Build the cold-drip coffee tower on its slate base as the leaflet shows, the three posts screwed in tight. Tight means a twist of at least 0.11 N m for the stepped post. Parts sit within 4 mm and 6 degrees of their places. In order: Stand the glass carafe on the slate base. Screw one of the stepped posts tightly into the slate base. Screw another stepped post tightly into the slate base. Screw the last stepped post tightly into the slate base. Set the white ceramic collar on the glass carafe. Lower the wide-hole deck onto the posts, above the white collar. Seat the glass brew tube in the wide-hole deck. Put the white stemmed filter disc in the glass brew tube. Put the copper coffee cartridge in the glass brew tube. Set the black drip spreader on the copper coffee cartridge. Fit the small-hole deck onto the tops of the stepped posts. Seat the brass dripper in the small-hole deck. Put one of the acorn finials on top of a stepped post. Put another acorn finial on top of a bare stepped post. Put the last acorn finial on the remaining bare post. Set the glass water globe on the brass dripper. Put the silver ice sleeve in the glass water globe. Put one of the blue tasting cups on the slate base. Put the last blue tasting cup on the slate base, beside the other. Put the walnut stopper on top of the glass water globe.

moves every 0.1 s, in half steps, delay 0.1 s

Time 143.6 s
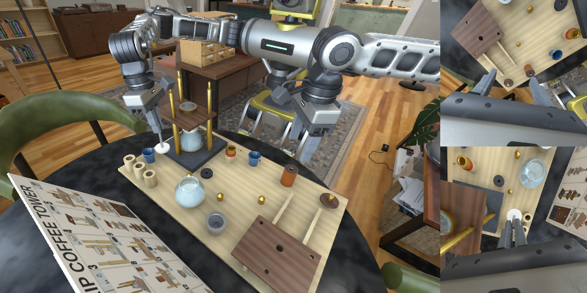C540 R463581367516599496478500403006e453528441 L551578340500600500497500600070e622528336

R563402526500496500500
R570422551502480499500
R566446580502464499500
R554466600499450498500e478484562
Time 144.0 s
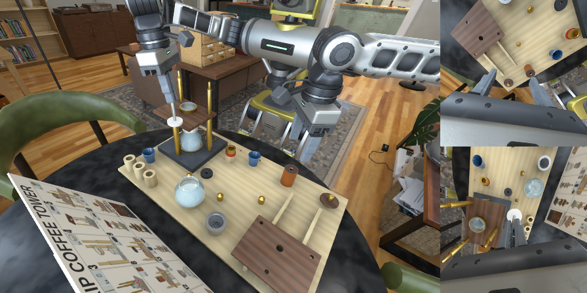C540 R476562374516599497484500401006e453520447 L551578340500600500497500600070e622528336

R528488609500442497500e473498571
R502506607502442499500
R484524588502452499500
R477532563502464499500
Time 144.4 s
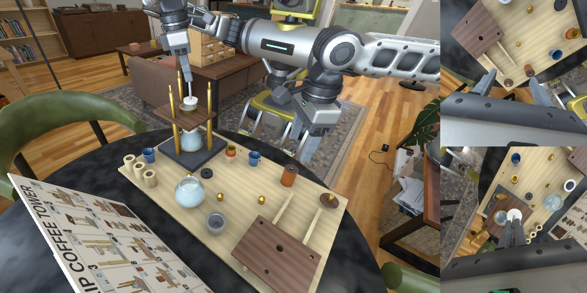C540 R481560396516599503524499403006e447522463 L551578340500600500497500600070e622528336

R481534537502478499500
R491530515
R498518504
hold
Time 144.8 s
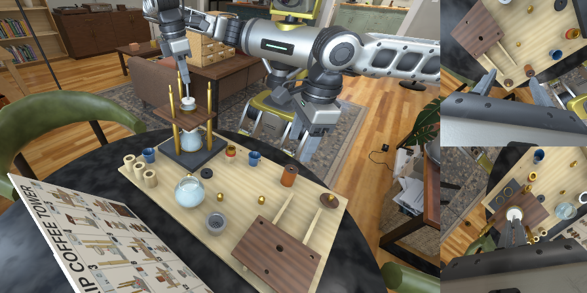C540 R478566403517598506536499407006e445526467 L551578340500600500497500600070e623528336

hold
R499504498501498502500
R497508500
R497510500502500499500
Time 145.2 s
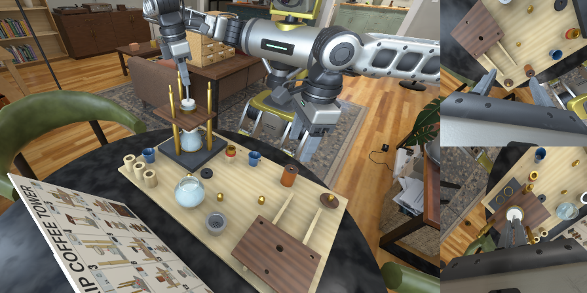C540 R478567403516599506537500407006e445526466 L551578340500600500497500600070e622528336

R500512500
R500514500
R500514500
hold
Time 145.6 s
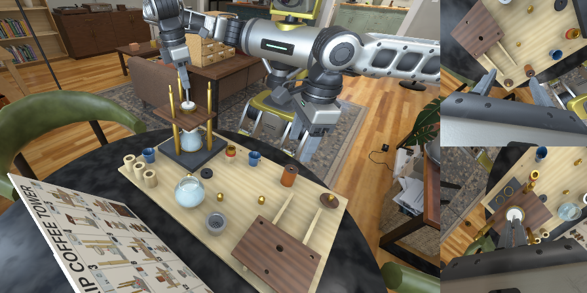C540 R478570403517598507537500407006e445527467 L551578340500600500497500600070e622528336

hold
hold
R500508500
R500520500498502501500
R500532500
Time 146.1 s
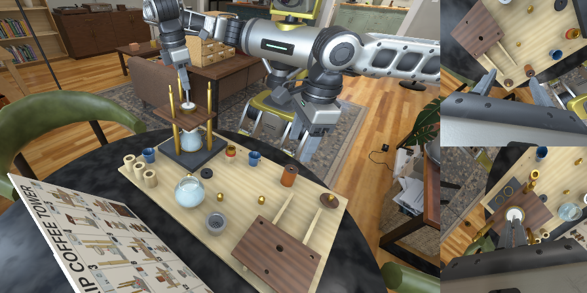C540 R478572403517598507537500407006e445528467 L551578340500600500497500600070e622528336

R499538498
R500542500e499512498
R500542500e498510501
R500532500
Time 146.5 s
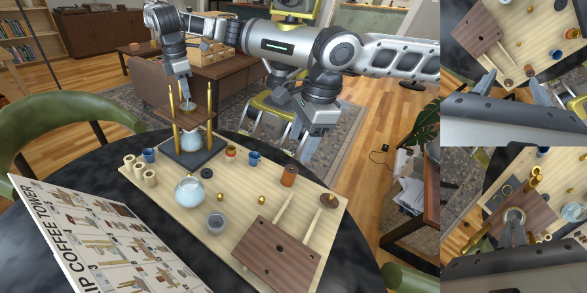C540 R478580403516598506536500407006e444531467 L551578340500600500497500600070e622528336

R500522500
R500512500
R500504500
hold
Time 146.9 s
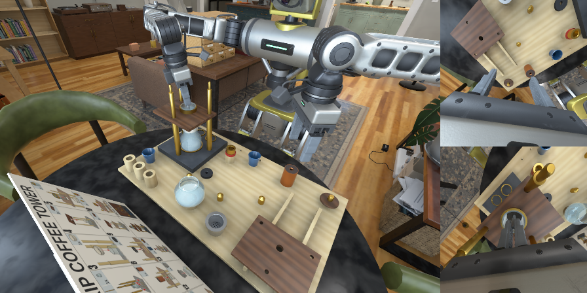C540 R478584403516598506536500407006e444533467 L551578340500600500497500600070e622528336

hold
R500502500500500500515 L506518511500492497500
R500500500500500500511 L513538523501480494489
R497484500 L523562538501460492500
R496462498 L533578553502442490500e507516499
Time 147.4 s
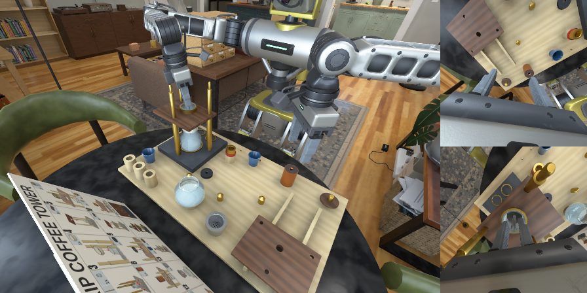C540 R478584403516598506536500407017e444532467 L553583343503600501487500599059e623530336

R496446498498504501500 L541588565504432489500
R497438500498514504500 L539590569505428491500
R494424505499538511500 L532586561507432489500
R488410507498562517500 L525578549508442491500
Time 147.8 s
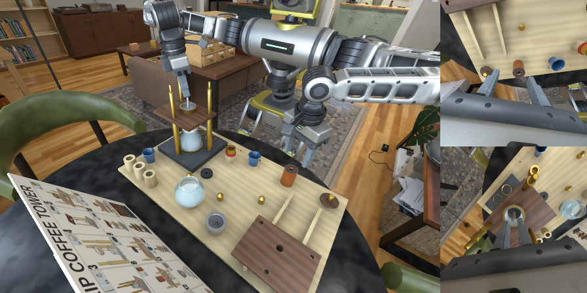C540 R477572403514599504528500404017e445526468 L561602357509599507441500581059e624536335

R482410512499578521500 L514560533505460493500
R473422517502584519500e517448520 L507542518505476496500
R458450524503588513500e511464530 L502522506
R440478531502590506500e503488542
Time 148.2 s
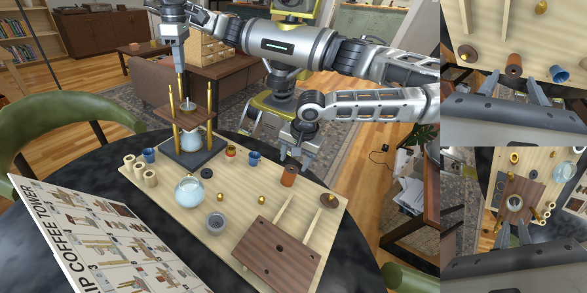C540 R472554406501600500472500404017e448516473 L564614363511598514422500562059e624541335

R418506545500590500500
R405522558497588497500
R405520570499586498500
R412508575500582500500
